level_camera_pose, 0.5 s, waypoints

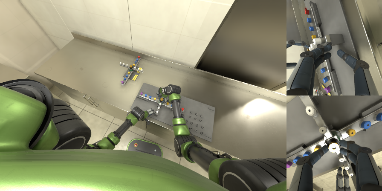R 166 839 414, 4 100 -3, 70 -5 -71, 26, tips 0 -22 145, 12 21 147, -12 21 147. L 76 877 300, 67 62 41, -53 79 -32, 13, tips 0 16 145, 12 -14 146, -12 -14 146. Base. Camera 941, 0 88 47, 100 0 0
R541710354504600497570495429026t500500500i500500500m500500500 L519719325567562541447579468013t500500500i500500500m500500500 B500500500

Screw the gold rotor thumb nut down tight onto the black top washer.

R541710354504600501595495532018t500503500i500495500m500494500
